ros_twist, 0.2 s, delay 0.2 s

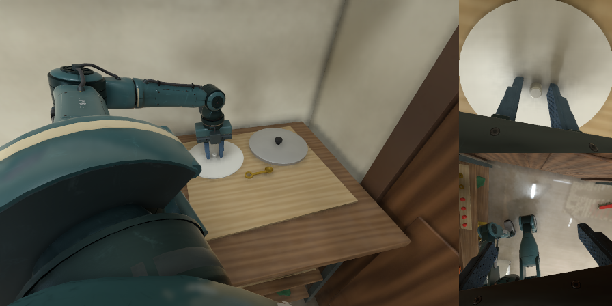R 338 -239 251, 0 0 -100, 1 -100 0, 110. L 340 541 23, -1 0 -100, 93 -38 -1, 34. Base. Head 55 40. Camera 77 70 485, 43 63 -65, 82 -57 0

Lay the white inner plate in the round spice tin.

right_twist: {linear: {x: 0.000, y: 0.000, z: 0.000}, angular: {x: 0.00, y: 0.00, z: 0.00}}
right_gripper: {position: 0.110}
left_twist: {linear: {x: 0.001, y: -0.002, z: 0.000}, angular: {x: 0.00, y: 0.00, z: 0.00}}
left_gripper: {position: 0.000}
cmd_vel: {linear: {x: 0.000, y: 0.000}, angular: {z: 0.00}}
head: {pan: 0.00, tilt: 0.00}
